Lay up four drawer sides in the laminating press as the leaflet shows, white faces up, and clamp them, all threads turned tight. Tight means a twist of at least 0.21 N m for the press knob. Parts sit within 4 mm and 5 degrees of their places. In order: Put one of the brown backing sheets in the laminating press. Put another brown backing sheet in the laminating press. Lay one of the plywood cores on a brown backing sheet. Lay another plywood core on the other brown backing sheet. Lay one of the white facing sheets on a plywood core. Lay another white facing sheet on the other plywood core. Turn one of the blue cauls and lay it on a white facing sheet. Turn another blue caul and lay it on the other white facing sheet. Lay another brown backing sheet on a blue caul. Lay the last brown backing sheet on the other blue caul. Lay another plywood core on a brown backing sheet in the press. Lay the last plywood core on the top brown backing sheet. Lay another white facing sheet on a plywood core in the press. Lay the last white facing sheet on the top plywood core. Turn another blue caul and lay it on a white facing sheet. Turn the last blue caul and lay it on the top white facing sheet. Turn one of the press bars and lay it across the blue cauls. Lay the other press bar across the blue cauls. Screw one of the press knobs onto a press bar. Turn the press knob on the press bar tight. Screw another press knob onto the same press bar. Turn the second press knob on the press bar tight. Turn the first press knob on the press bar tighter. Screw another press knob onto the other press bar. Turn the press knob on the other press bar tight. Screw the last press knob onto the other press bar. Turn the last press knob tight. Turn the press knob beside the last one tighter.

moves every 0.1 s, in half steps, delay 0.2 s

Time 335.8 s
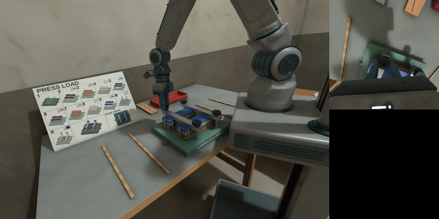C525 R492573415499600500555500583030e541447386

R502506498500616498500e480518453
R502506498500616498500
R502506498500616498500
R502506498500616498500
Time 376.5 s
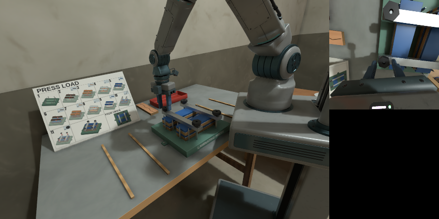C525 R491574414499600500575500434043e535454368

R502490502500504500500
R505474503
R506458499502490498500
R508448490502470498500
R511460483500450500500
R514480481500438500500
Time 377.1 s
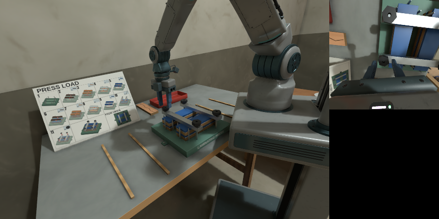C525 R492569414500600500575500434043e538452368

R516496480500434500500
R516500478500432498500
R516500478500432500500
R516500480500432500500
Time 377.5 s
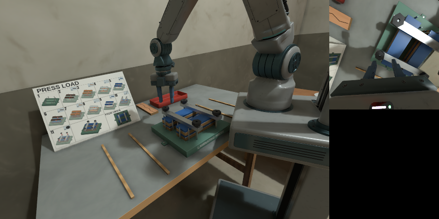C525 R495564410500600500595500469043e546446370

R516500478498432500500
R516500478498432498500
R516500480500432498500
R516500478500432500500e520490508
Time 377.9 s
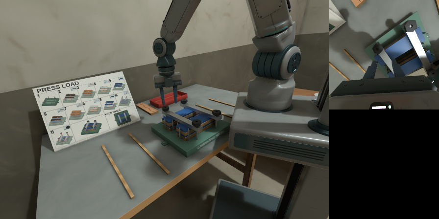C525 R498564406500600500598500518043e551442374

R516500478500432500500e520490506
R518500478500432500500
R516498480500432500500
R516500478498432498500
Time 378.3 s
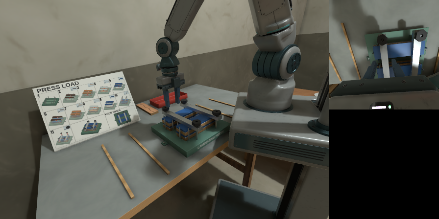C525 R501564401500600500578500562043e555440377

R516500478498432498500
R516500480500432500500
R516498480500434500500
R516500478500434500500
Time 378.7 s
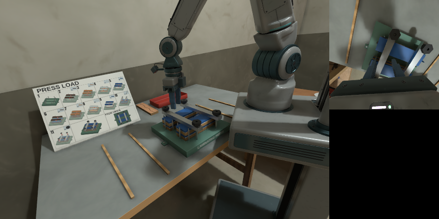C525 R505564397501600500539500592043e558438379

R516500478500432500500
R518500478500432500500
R516498478498432500500
R516500478498432498500
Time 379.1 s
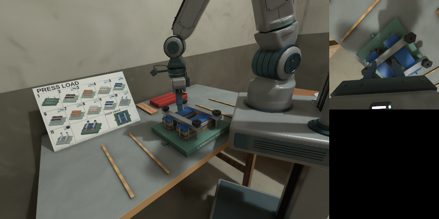C525 R508564393500600501492499600043e562437381

R516500480500432498500
R516500478500432500500
R516500478500432500500
R516500478500432500500
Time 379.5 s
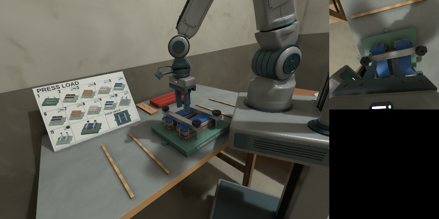C525 R511564388501600500446500584043e565436383

R516500478498432500500
R516500478498432500500
R516500480500432500500
R516500480500432500500
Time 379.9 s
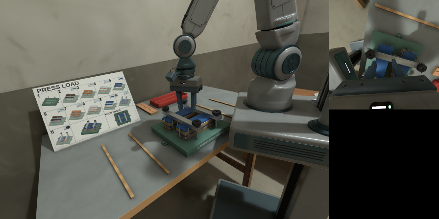C525 R514564384500600500412500548043e567435384

R516500478500432500500
R518500478500432498500
R516500480500434498500
R514500481498438500500
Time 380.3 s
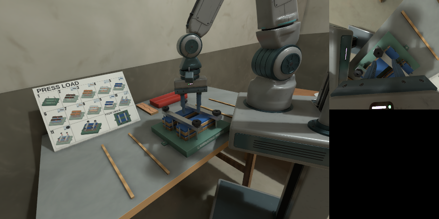C525 R518564379500600500400500501043e569434384

R511498483498450500500
R510498490500464500500
R505500495500480500500
hold
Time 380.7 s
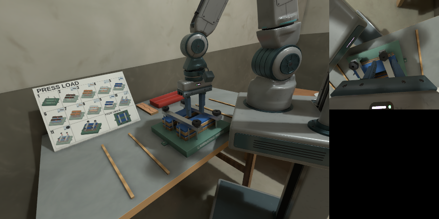C525 R521564375500600500409500459043e571434385

hold
R500502500500500500500e498500492
R500512498500498500500
R502524498500496500500
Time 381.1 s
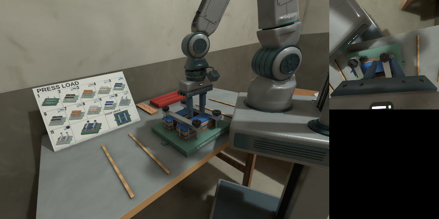C525 R521564375500600500413500451043e572434385

R500534500
R500538500500498500500
R500534498
R502526500
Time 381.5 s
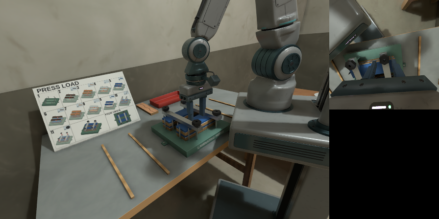C525 R522568374500600500414500449043e567435383

R502514500
hold
R500500500
hold
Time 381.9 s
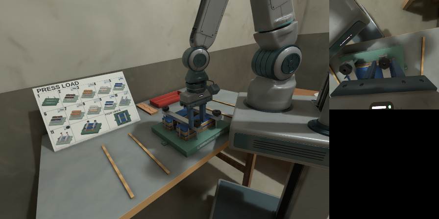C525 R522574374500600500414500449043e561437382

hold
hold
R500500500500500500473
hold
hold
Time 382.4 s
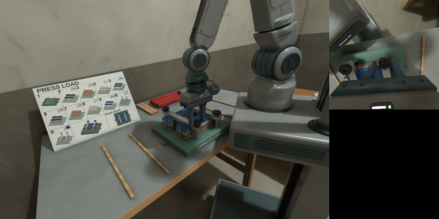C525 R522574374500600500414500449043e561437382

hold
R500500500500522500500
R500500500500564500500
R500500500500596500500
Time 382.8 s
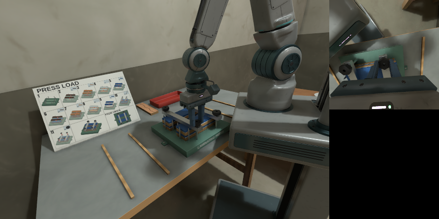C525 R521574374500600500414500450030e561437381

R500500500500606500500
R500500500502608500500
R500500502502608500500e504502472
R502500502502608500500
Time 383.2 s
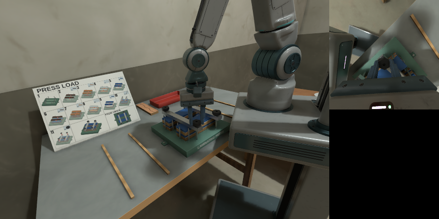C525 R521574374500600500401500513030e561437379

R502500502502608500500
R502500502502608500500
R502500502502608500500
R502500500502608500500
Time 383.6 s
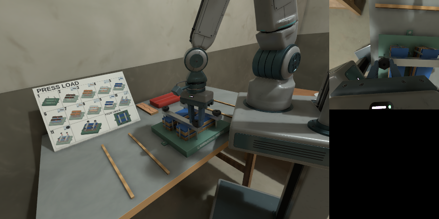C525 R521574374500600500438500579030e562437374

R502500500502608500500e505504466
R502500500502606500500
R502500500502606500500
R502500500502608500500
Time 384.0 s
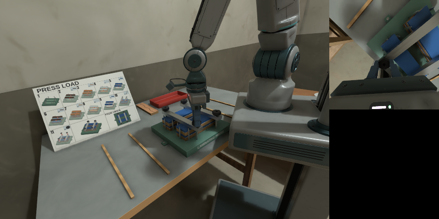C525 R521574374500600499510501599030e563438370

R502500500502608500500
R502500500502608500500
R502500500502608498500e506512454
R502500500502608498500
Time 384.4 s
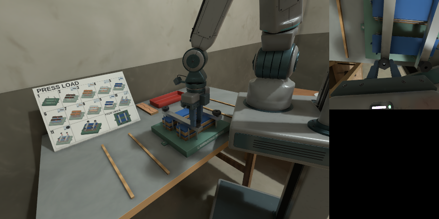C525 R521574374499600499576501565030e564439364

R502498498502608498500
R500498498502596498500
R500498498502576500500
R500498498502558500500
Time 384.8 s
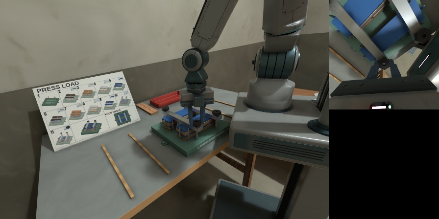C525 R522574374500600500600500494030e565441356

R500498498502552500500
R500498498500552500500e503514467
R500498498500552500500
R500500500500490500500
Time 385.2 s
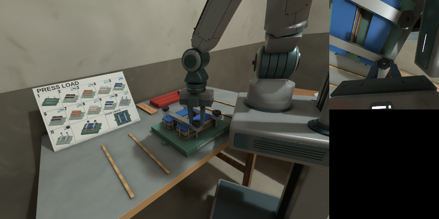C525 R522574374500600500589500455031e566443350

R502500502
hold
hold
hold
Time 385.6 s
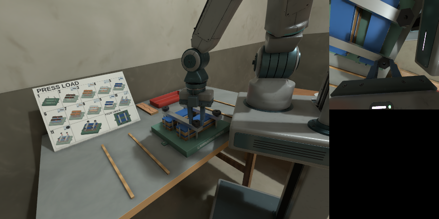C525 R521574374500600500590500456031e566444349

R502500502500502500529
hold
hold
hold
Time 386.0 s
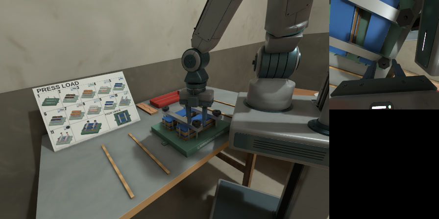C525 R522574374500600500590500455059e566444349

R500496500
R500484500
R500466500
R500442500
R500424500502500500500
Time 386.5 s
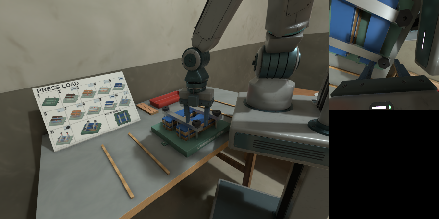C525 R522573374500600500589500455060e567443349

R500412498e581470544
R500408498e580476538
R500410500e574484529
R500418500e562490522
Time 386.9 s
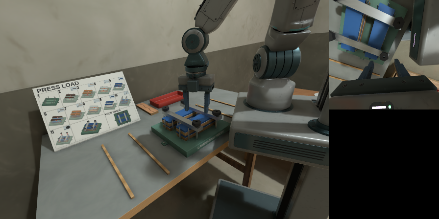C525 R522558374500600500589500455060e581438356

R500436498e545496511
R500456500e528498506
R500478500e513498503
R500492500
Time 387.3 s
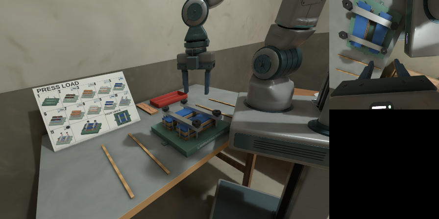C525 R522542374500600500589500455060e594435361

hold
hold
hold
hold
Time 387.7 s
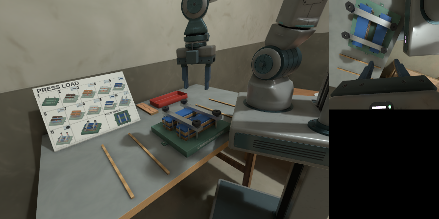C525 R522539374500600501589500455060e596435361

hold
hold
hold
hold
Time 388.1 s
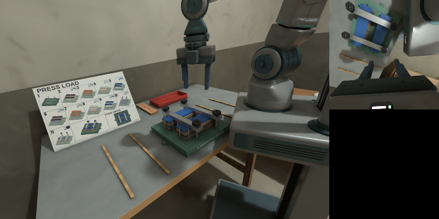C525 R522539374500600501589500455060e596435361

hold
hold
hold
hold
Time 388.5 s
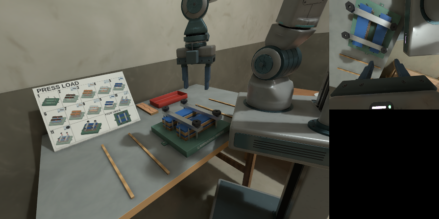C525 R522539374500600501589500455060e596435361

done
